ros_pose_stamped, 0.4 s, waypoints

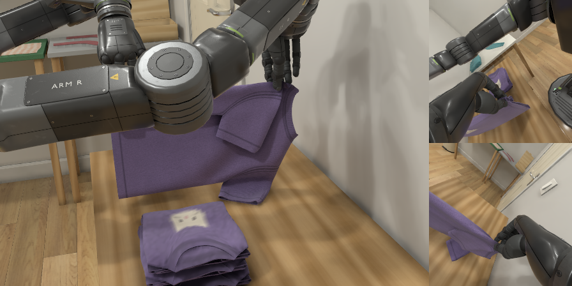R 631 -137 221, 0 0 -100, 17 99 -1, 1, tips 15 37 125, 21 53 126, 1 52 125, -12 48 122, -27 49 109. L 344 -86 221, 0 0 -100, 17 99 0, 0, tips 16 -38 126, 22 -51 126, 8 -51 126, -12 -47 122, -28 -49 109. Base. Camera 147 -993 489, 36 86 -37, 91 -40 -5
right_pose: {position: {x: 0.6314, y: -0.1366, z: 0.2206}, orientation: {x: -0.083, y: -0.997, z: 0.003, w: 0.002}}
right_gripper: {position: 0.0007}
right_thumb: {thumb_x: 0.0148, thumb_y: 0.0366, thumb_z: 0.1249}
right_index: {index_x: 0.0209, index_y: 0.0527, index_z: 0.1263}
right_middle: {middle_x: 0.0012, middle_y: 0.0519, middle_z: 0.1255}
right_ring: {ring_x: -0.0124, ring_y: 0.0476, ring_z: 0.1221}
right_little: {little_x: -0.0272, little_y: 0.0488, little_z: 0.1092}
left_pose: {position: {x: 0.3438, y: -0.0856, z: 0.2211}, orientation: {x: -0.084, y: -0.997, z: 0.000, w: 0.000}}
left_gripper: {position: 0.0000}
left_thumb: {thumb_x: 0.0160, thumb_y: -0.0376, thumb_z: 0.1256}
left_index: {index_x: 0.0225, index_y: -0.0513, index_z: 0.1260}
left_middle: {middle_x: 0.0083, middle_y: -0.0506, middle_z: 0.1257}
left_ring: {ring_x: -0.0125, ring_y: -0.0471, ring_z: 0.1220}
left_little: {little_x: -0.0279, little_y: -0.0493, little_z: 0.1089}
base: {forward: 0.0000, left: 0.0000, turn_left: 0.000}

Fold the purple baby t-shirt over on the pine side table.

right_pose: {position: {x: 0.6357, y: -0.1117, z: 0.2011}, orientation: {x: -0.084, y: -0.997, z: 0.002, w: 0.002}}
right_gripper: {position: 0.0000}
right_thumb: {thumb_x: 0.0205, thumb_y: 0.0802, thumb_z: 0.1001}
right_index: {index_x: 0.0185, index_y: 0.0274, index_z: 0.1133}
right_middle: {middle_x: 0.0048, middle_y: 0.0395, middle_z: 0.1187}
right_ring: {ring_x: -0.0124, ring_y: 0.0474, ring_z: 0.1220}
right_little: {little_x: -0.0271, little_y: 0.0488, little_z: 0.1092}
left_pose: {position: {x: 0.3486, y: -0.0617, z: 0.2019}, orientation: {x: -0.084, y: -0.996, z: 0.000, w: 0.000}}
left_thumb: {thumb_x: 0.0212, thumb_y: -0.0828, thumb_z: 0.0995}
left_index: {index_x: 0.0175, index_y: -0.0256, index_z: 0.1130}
left_middle: {middle_x: 0.0053, middle_y: -0.0391, middle_z: 0.1191}
left_ring: {ring_x: -0.0125, ring_y: -0.0468, ring_z: 0.1219}
left_little: {little_x: -0.0278, little_y: -0.0495, little_z: 0.1089}
base: {forward: -0.0001, left: -0.0001, turn_left: 0.000}
